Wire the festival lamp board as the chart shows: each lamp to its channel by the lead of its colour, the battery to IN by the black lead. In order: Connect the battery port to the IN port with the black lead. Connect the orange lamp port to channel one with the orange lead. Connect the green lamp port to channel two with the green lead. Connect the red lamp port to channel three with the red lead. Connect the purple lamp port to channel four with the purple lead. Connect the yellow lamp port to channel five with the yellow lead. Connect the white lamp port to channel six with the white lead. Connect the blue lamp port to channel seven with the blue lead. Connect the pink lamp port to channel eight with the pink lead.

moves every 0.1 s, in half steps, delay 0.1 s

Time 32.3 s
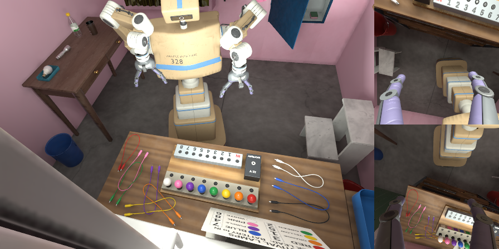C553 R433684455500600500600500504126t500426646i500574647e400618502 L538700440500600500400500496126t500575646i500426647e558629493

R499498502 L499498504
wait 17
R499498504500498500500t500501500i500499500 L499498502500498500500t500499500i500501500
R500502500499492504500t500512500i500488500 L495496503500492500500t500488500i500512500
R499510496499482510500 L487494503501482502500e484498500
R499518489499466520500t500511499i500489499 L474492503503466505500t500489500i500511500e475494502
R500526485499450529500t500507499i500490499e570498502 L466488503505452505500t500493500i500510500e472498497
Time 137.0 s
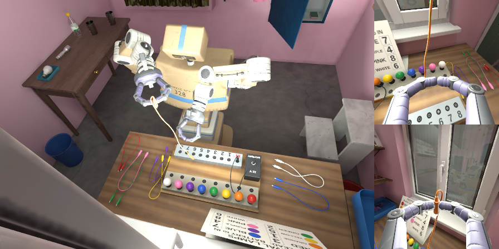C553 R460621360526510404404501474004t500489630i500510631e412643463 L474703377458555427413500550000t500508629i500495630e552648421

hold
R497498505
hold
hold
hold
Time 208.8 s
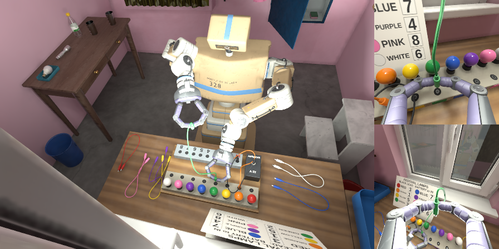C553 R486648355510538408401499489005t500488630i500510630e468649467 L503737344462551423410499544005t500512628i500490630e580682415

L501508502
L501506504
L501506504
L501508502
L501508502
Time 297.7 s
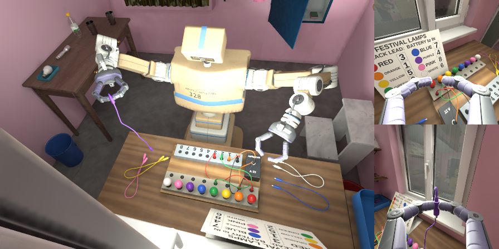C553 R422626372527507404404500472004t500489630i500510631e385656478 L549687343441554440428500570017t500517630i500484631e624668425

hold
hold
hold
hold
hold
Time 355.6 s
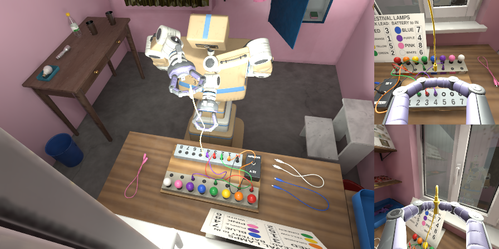C553 R488621367528507404404500472005t500489630i500510630e446647474 L495703387480555419403500524000t500507626i500496627e558646447

Lt500505503i500495503
Li500495503
Lt500497498i500504498
Lt500488492i500516488
Lt500482487i500524479
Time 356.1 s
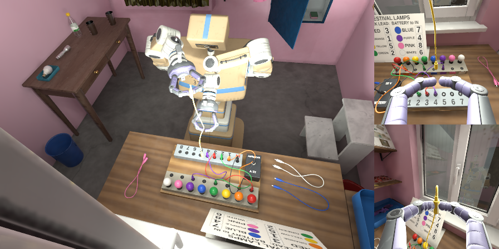C553 R488621367528507404404500472005t500489630i500510630e446647474 L495703387480555419403500524000t500510628i500495628e558646447

Lt500487491i500520484
Lt500491494i500515489
Lt500495497i500510493
Lt500499499i500504497
Lt500503502i500498501
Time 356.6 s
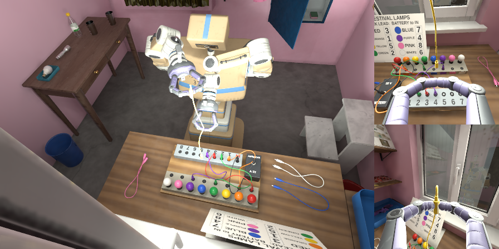C553 R488621367528507404404500472005t500489630i500510630e446647474 L495703387480555419403500524000t500507626i500496627e558646447

Lt500505503i500495503
hold
Lt500497498i500504497
Lt500488492i500516488
Lt500482487i500524480
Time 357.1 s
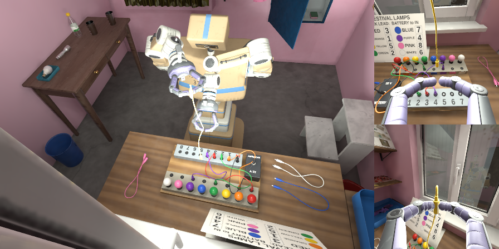C553 R488621367528507404404500472005t500489630i500510630e446647474 L495703387480555419403500524000t500510628i500495627e558646447

Lt500486491i500520485
Lt500491495i500515490
Lt500495497i500510493
Lt500499499i500505497
Lt500503501i500499500
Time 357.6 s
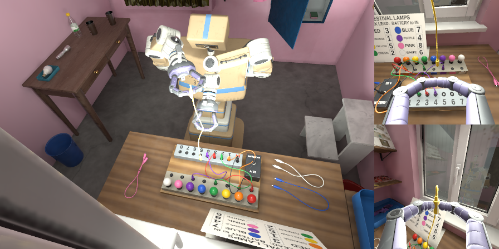C553 R488621367528507404404500472005t500489630i500510630e446647474 L495703387480555419403500524000t500507626i500496627e558646447

Lt500505502i500495502
Lt500504502
Lt500499499i500502499
Lt500490493i500514490
Lt500483488i500524481
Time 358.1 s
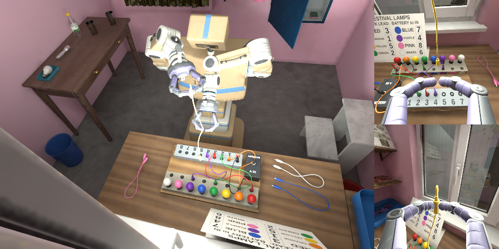C553 R488621367528507404404500472005t500489630i500510630e446647474 L495703387480554419403500524000t500511628i500494628e558646447

Li500520484
Lt500491495i500515490
L500498500t500494496i500512492
L497506489t500500499i500504496
L492516475t500511502i500488502
L486532451t500520505i500477504
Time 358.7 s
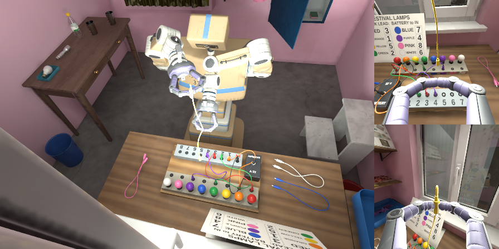C553 R488621367528507404404500472005t500489630i500510630e446647474 L495703386480555419403500524000t500508626i500497626e558647447

L479544430t500518505i500477505
L477552423t500510502i500485503
L478548426t500502500i500495501
L484536442t500498499
L490526458i500501500
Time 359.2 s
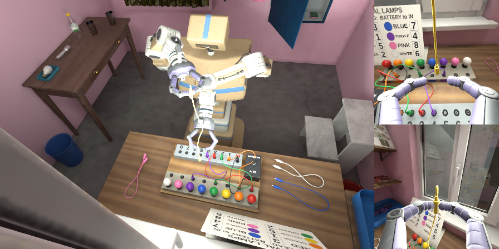C553 R487621367528507404404500472005t500489630i500510630e446647474 L490715370481555419403500523036t500527630i500474631e552657439

L494516476t500498500i500502500
L497508487
Lt500499500i500502500
Lt500499500
L501498502t500499500
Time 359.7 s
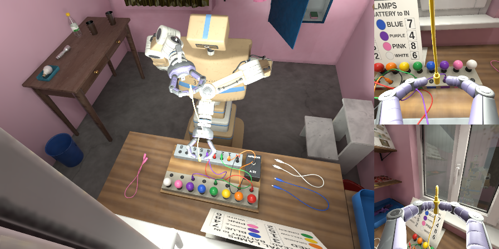C553 R488621367528507404404500472005t500489630i500510630e446647475 L488719363480555419403500524031t500524630i500477630e550662436

Lt500499500i500501500
Lt500498500i500501500
Lt500499500
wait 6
L501500498t500496500i500505500
L498502493
L498502493t500496500
Lt500497500i500505500
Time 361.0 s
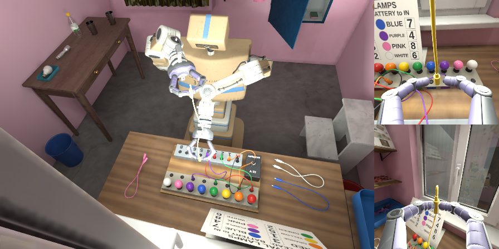C553 R488621367528507404404500472005t500489630i500510630e446647475 L488720362480555419403500524023t500520630i500481630e550663435

Lt500497500i500505500
Li500505500
Lt500497500i500505500
Lt500496500i500505500
Lt500496500i500505500
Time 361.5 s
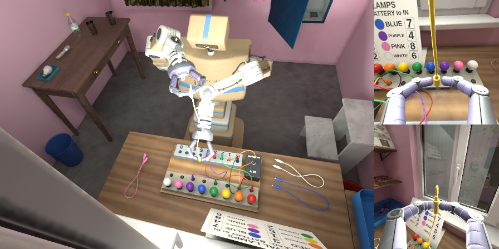C553 R488621367528507404404500472005t500489630i500510630e446647475 L488720361480555419403500524011t500516630i500488630e550663435

Lt500501500i500501500
Lt500494496i500511493
Lt500487490i500521484
Lt500482487i500526479
Li500524481
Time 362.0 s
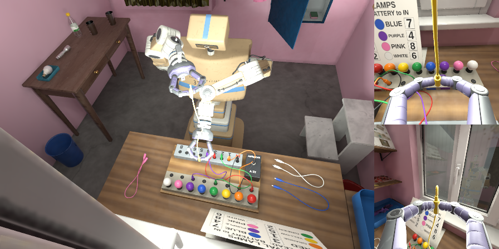C553 R488621367528507404404500472005t500489630i500510630e446647475 L488720361480555419403500524006t500514629i500491629e550663435

Lt500482489i500526481
hold
R499500504 L502496501t500483489
R493512502502502501500 L514496495499500502500i500527480
R484528500504502501500 L528496487497502503500
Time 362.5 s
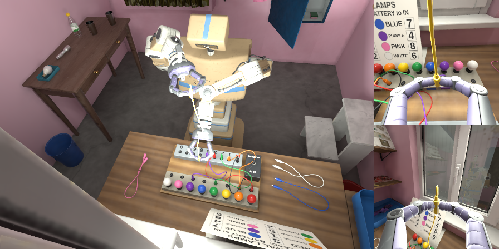C553 R487621367528507404404500472005t500489630i500510630e445647474 L488720361480554419403500524005t500512629i500490630e550663435

R470554496510506501500 L553498471495502505500
R456578492514508502500 L576504456
R446596492518510503500t500509495i500485491 L590516443496498501500
R438608492520510503500t500511493i500482488 L593530438496494499500e568532462
R434614491520510503500t500513492i500480486 L583548444497492497500e553546463
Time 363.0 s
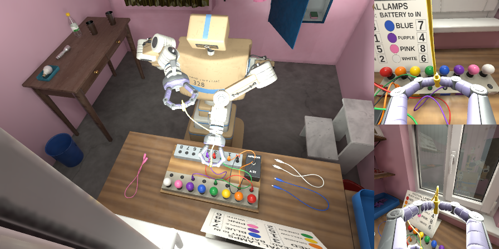C553 R479637365522516404402501478005t500489630i500510630e434649473 L502721352479551417403499524005t500512629i500491630e563663429

R435612489520510503500t500514490i500477483 L570558455499492496500e543558462
R442600491518510503500t500516489i500475480 L545554473499494498500
R450586493516510502500t500514491i500477483 L527546484
R464562496512508503500t500510494i500482488 L511532497t500482488i500528479
R478536498508504502500t500507496i500486491 L504518501
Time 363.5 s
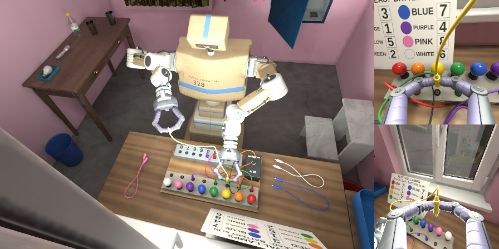C553 R462667362512532406401502488004t500489629i500510630e420657469 L517736341484551415402501519005t500512629i500491630e573675421

R491516502 L501506502
hold
hold
R501496502
hold
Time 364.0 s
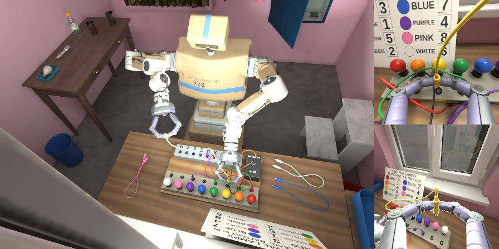C553 R460670362511535407401501489005t500489629i500510630e419658469 L518738341484550415402501519005t500512629i500491630e573675421

hold
hold
hold
R501496504
R501494504
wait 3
L501498502
L499502502
